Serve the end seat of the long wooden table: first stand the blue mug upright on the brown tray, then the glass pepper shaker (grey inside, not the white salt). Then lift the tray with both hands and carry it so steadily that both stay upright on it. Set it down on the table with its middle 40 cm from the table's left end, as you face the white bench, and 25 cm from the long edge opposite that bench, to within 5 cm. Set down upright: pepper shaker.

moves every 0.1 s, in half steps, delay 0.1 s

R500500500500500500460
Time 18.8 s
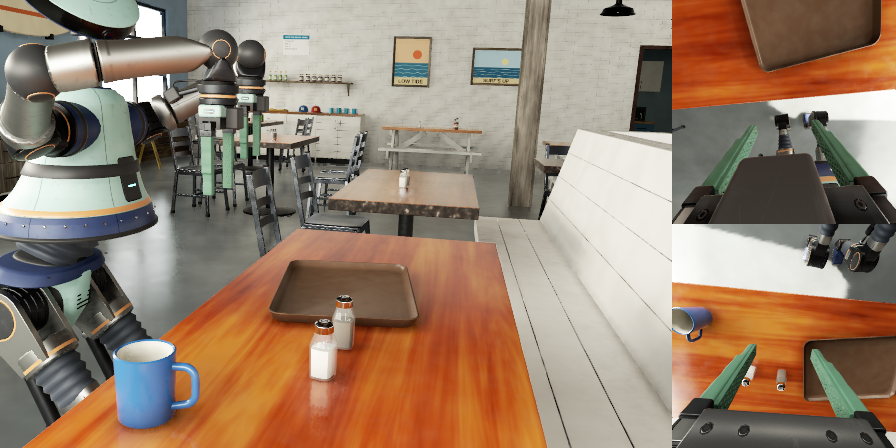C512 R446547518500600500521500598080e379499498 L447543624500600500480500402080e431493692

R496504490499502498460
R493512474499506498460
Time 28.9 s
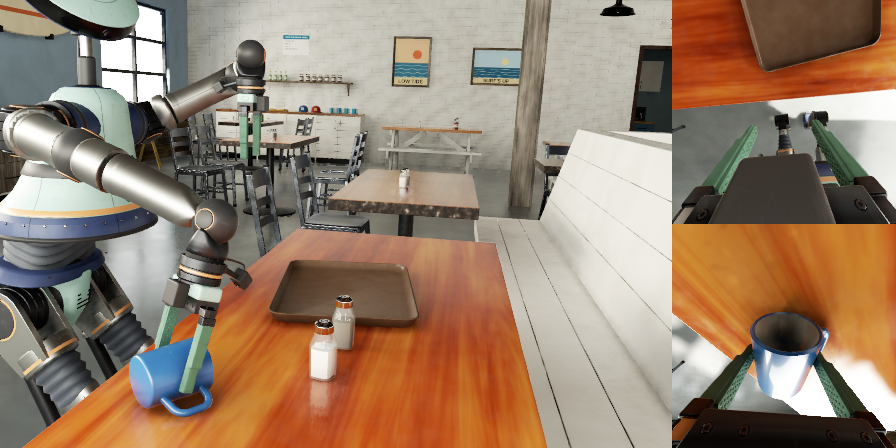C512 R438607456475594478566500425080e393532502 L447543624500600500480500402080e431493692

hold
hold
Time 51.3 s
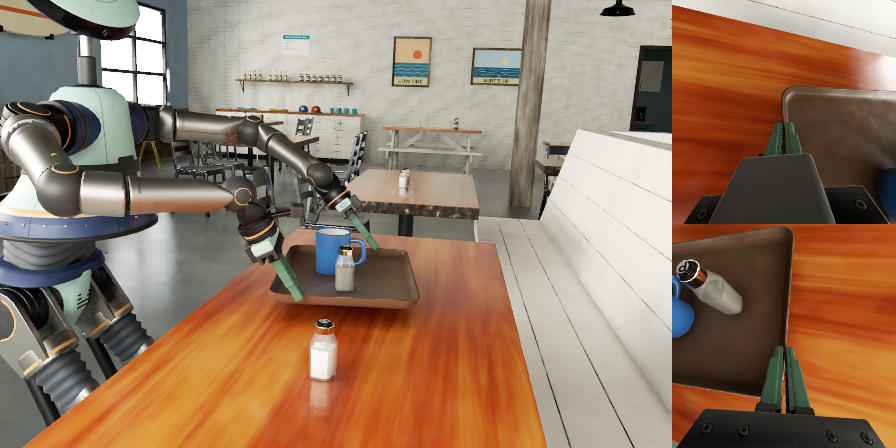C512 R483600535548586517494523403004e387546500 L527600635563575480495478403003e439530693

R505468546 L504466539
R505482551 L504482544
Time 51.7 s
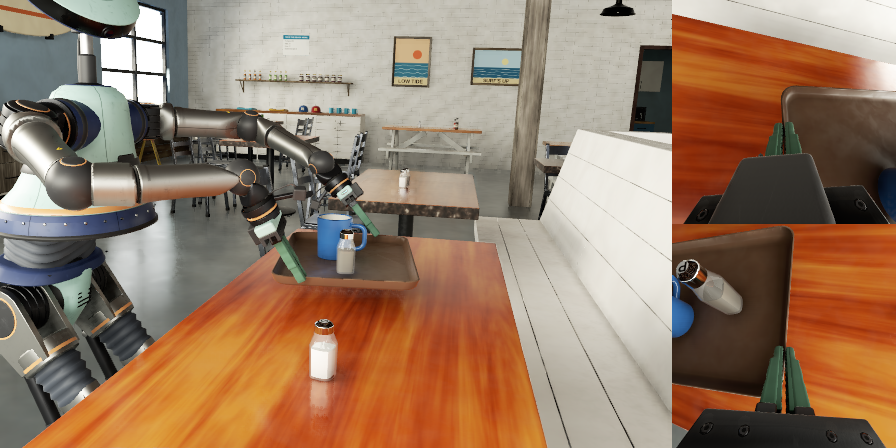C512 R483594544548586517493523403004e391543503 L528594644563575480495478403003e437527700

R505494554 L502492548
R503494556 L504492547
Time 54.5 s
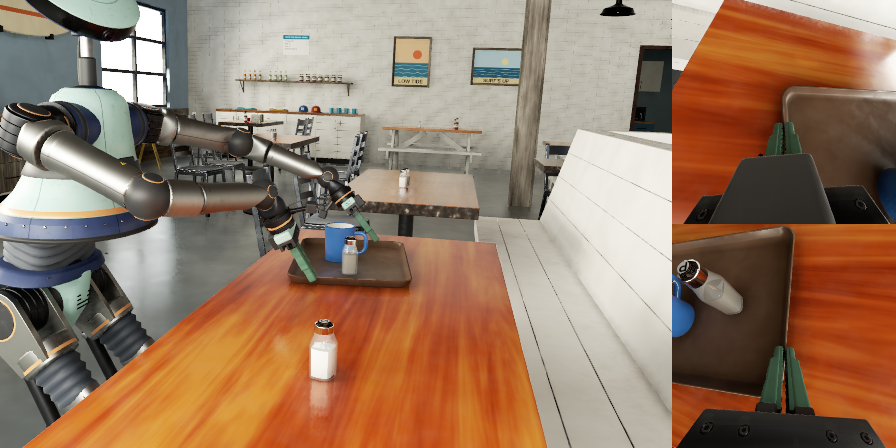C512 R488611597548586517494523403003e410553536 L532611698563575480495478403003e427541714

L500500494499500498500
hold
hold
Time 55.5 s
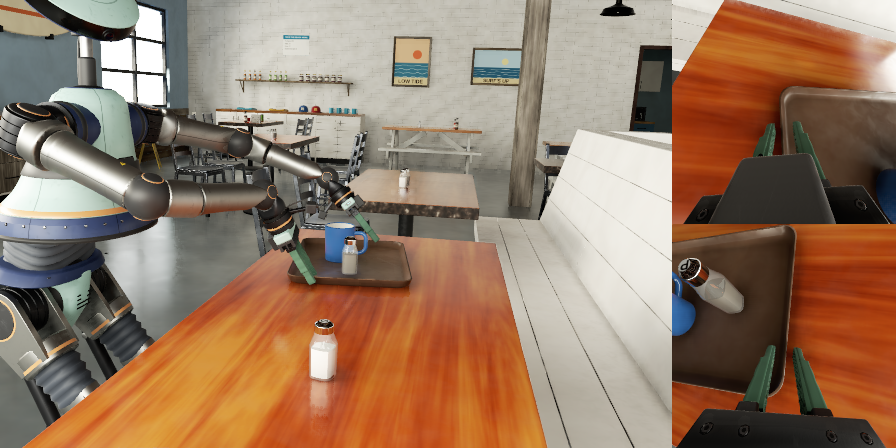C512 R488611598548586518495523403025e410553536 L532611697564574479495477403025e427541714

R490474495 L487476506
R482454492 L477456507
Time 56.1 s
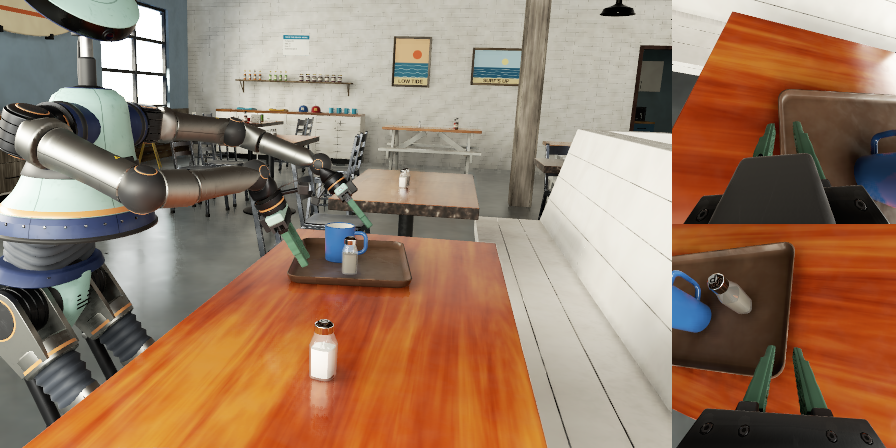C512 R482596596549586517495523403025e409547528 L524596698564574479495477403025e418530726

R469432492 L469432495
R475442493 L472442495
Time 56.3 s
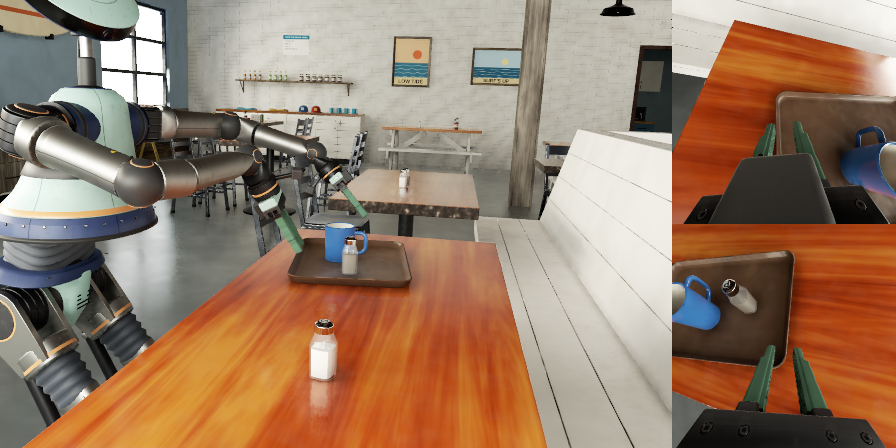C512 R479590595548586517495522403025e409545527 L522590698564574480495478403025e416528728

R482458494 L480458496
R489474496 L489474496
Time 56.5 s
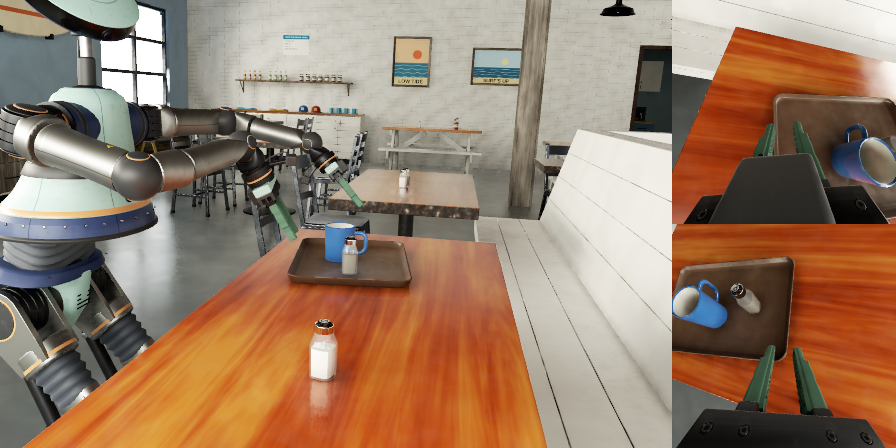C512 R476583594548586517495522403025e409542525 L518583697564574480495478403025e413526730

R494488500 L496490498
hold
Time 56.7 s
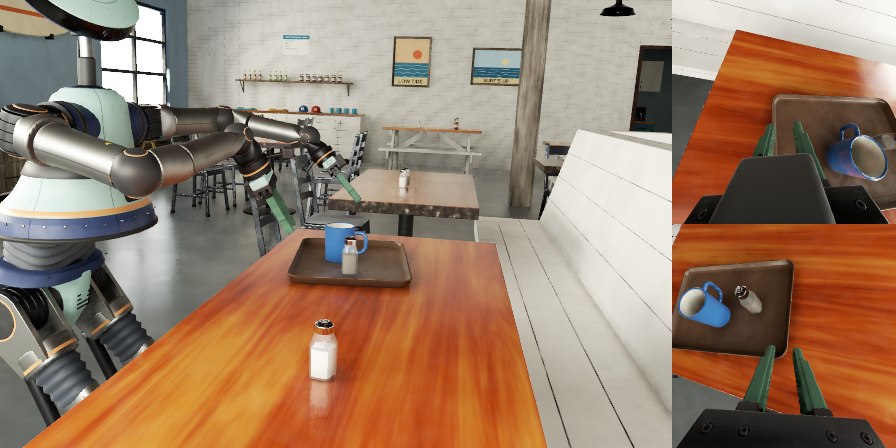C512 R475580594548586517494522403025e409541524 L517580697564574480495478403025e412525731

hold
hold
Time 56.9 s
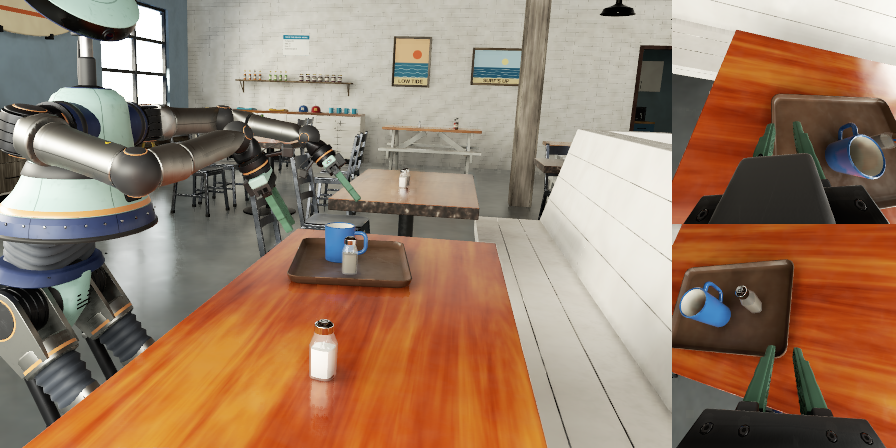C512 R474579594548586517494522403025e409540524 L517580697564574480495478403025e412525731

hold
hold
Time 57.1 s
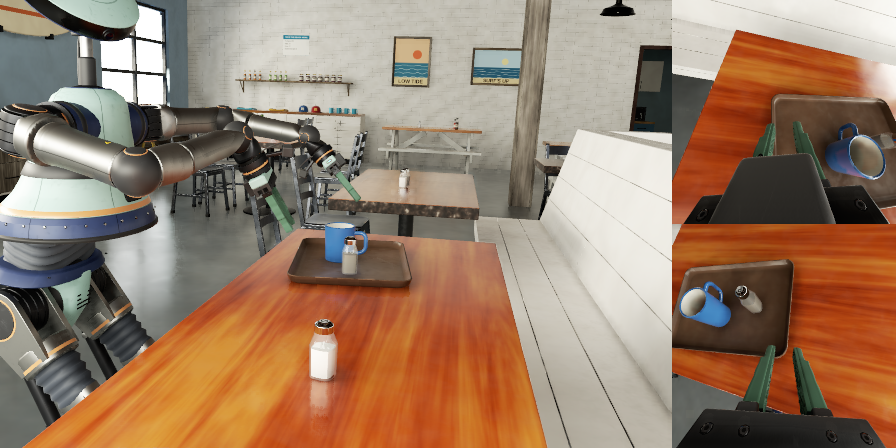C512 R475579594548586517494522403025e409540524 L517580697564574480495478403025e412525731

hold
hold
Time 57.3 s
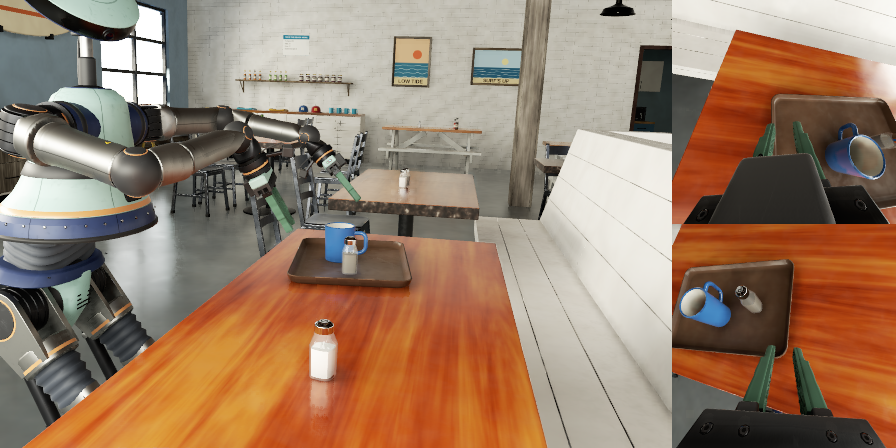C512 R475579594548586517494522403025e409540524 L517580697564574480495478403025e412525731

hold
hold
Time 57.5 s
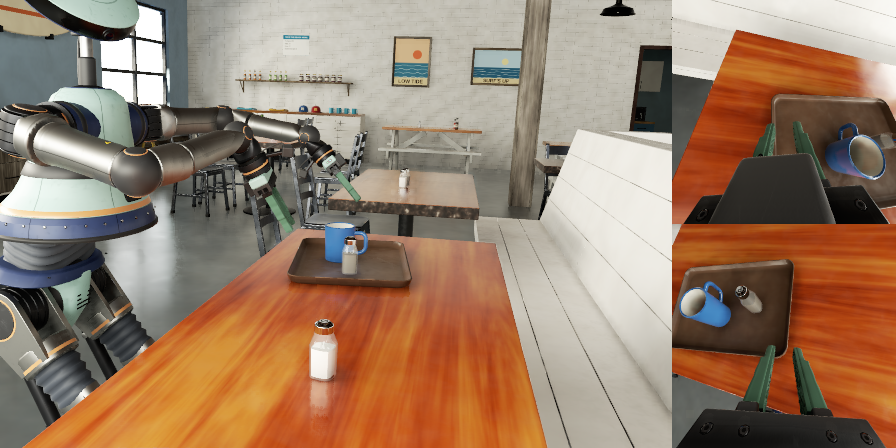C512 R475580594548586517494522403025e409540524 L517580697564574480495478403025e412525731

done
